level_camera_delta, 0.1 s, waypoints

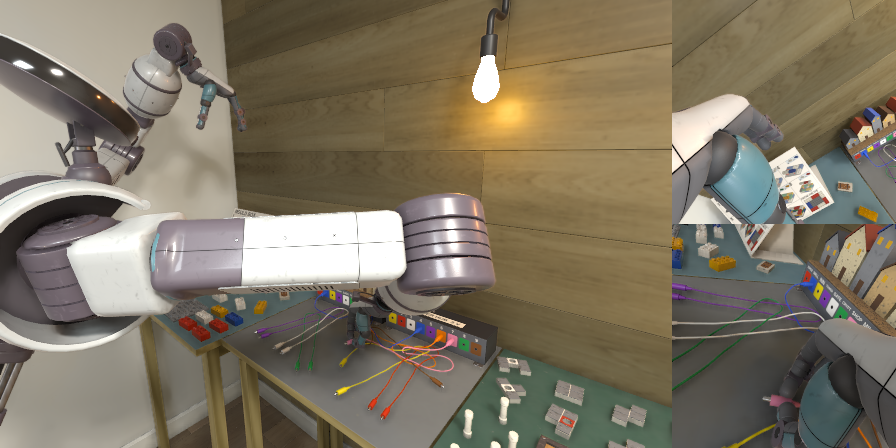R 41 556 888, -27 96 -6, -22 1 98, 0, tips 22 41 133, 28 65 135, 8 55 79. L -357 -77 1110, 0 100 0, -69 0 -73, 119, tips 21 14 152, 30 -130 154, 6 -130 154. Base. Camera 570, 0 22 98, 100 2 0

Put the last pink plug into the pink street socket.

R488483498503467501501t503516493i503487492 L499500499500500500500 B500500500
